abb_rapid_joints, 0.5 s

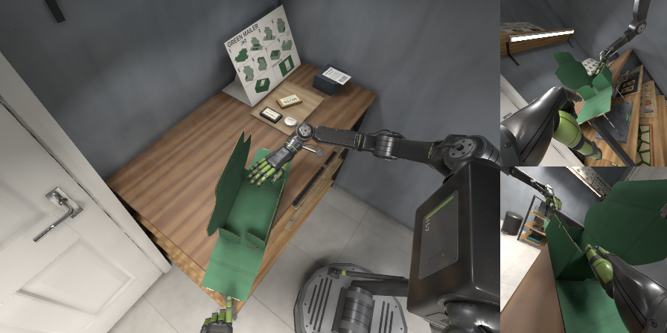R joints 29 36 -26 75 101 -60 -65, 527 -182 871, 12 44 -89, 44 78 45, 29, tips 52 105 74, 27 143 97, 4 153 102, -18 147 95, -40 123 85. L joints 20 37 2 69 108 -86 -85, 476 299 906, 20 -57 -79, -26 75 -61, 71, tips 15 12 123, 16 -104 124, 6 -44 74, -10 -40 67, -21 -39 59. Torso joints 466. Base. Camera 381 369 1770, 23 -53 -82, -92 -39 0
T_ROB_R: MoveAbsJ [28.8,36.3,-26.1,75.2,101.4,-59.8,-65.3], vmax, fine, tool0;
T_ROB_R: g_MoveTo 28.5;
T_ROB_R: Set_thumb [52.4,104.8,73.9];
T_ROB_R: Set_index [27.0,143.4,96.8];
T_ROB_R: Set_middle [4.4,153.2,101.9];
T_ROB_R: Set_ring [-17.8,147.2,95.0];
T_ROB_R: Set_little [-40.0,123.0,85.1];
T_ROB_L: MoveAbsJ [19.7,37.4,1.8,69.3,108.2,-86.0,-84.8], vmax, fine, tool0;
T_ROB_L: g_MoveTo 70.6;
T_ROB_L: Set_thumb [15.1,11.8,123.1];
T_ROB_L: Set_index [15.6,-103.9,124.4];
T_ROB_L: Set_middle [5.8,-43.7,74.5];
T_ROB_L: Set_ring [-9.7,-39.9,66.7];
T_ROB_L: Set_little [-21.4,-38.7,59.3];
Set_torso [466.0];
Set_base [0.0,0.0,0.0];

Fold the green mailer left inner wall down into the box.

T_ROB_R: MoveAbsJ [29.3,35.6,-27.6,73.4,99.7,-60.3,-65.7], vmax, fine, tool0;
T_ROB_R: g_MoveTo 29.8;
T_ROB_R: Set_thumb [50.3,103.8,78.0];
T_ROB_R: Set_index [27.1,143.6,96.3];
T_ROB_R: Set_middle [4.3,152.9,102.1];
T_ROB_R: Set_ring [-21.9,136.2,107.0];
T_ROB_R: Set_little [-37.2,125.4,81.5];
T_ROB_L: MoveAbsJ [19.6,37.0,2.6,67.3,109.5,-87.0,-86.4], vmax, fine, tool0;
T_ROB_L: g_MoveTo 70.9;
T_ROB_L: Set_thumb [15.1,11.5,123.3];
T_ROB_L: Set_index [16.3,-105.5,124.0];
T_ROB_L: Set_middle [5.8,-43.3,74.4];
T_ROB_L: Set_ring [-9.8,-40.0,66.6];
T_ROB_L: Set_little [-21.2,-38.7,59.2];
